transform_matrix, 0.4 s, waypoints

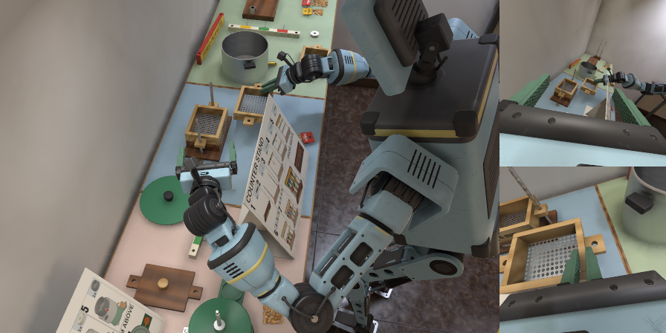R 622 -224 97, 77 22 -60, 27 -96 0, 11. L 504 342 395, 50 -85 -13, -85 -51 8, 110. Base. Camera 77 925 1220, 29 -55 -78, -89 -46 -1
right matrix: 0.582 0.273 0.766 0.622 0.165 -0.962 0.218 -0.224 0.797 -0.001 -0.605 0.097; gripper: 0.011
left matrix: 0.138 -0.853 0.503 0.504 -0.071 -0.515 -0.854 0.342 0.988 0.082 -0.131 0.395; gripper: 0.110
base: 0.000 0.000 0.000

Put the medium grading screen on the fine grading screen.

right matrix: 0.581 0.289 0.761 0.659 0.163 -0.957 0.239 -0.134 0.797 -0.015 -0.604 0.229; gripper: 0.000
left matrix: 0.138 -0.853 0.503 0.504 -0.071 -0.515 -0.854 0.342 0.988 0.083 -0.131 0.394
